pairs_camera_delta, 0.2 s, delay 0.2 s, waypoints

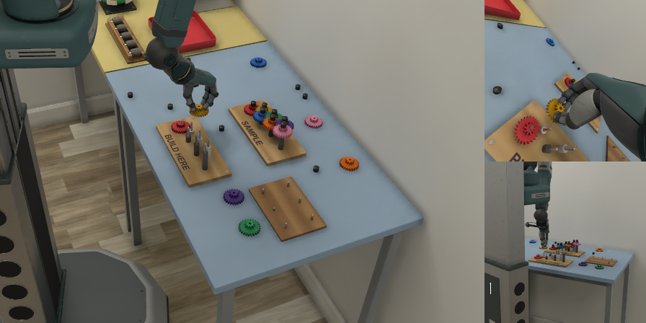R -112 -147 1659, -5 74 67, 82 -36 45, 16, tips 16 30 124, 23 63 124, 7 58 125. Base. Camera 1096, 6 -74 -67

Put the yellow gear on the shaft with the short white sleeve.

position x=-19 y=+23 z=-16 rotation rx=-0.2 ry=+0.8 rz=+0.9 grip=-15 thumb thumb_x=+1 thumb_y=+8 thumb_z=-2 index index_x=-1 index_y=-3 index_z=-1 middle middle_x=+0 middle_y=-5 middle_z=-2 | base forward=+0 left=+0 turn_left=+0.0
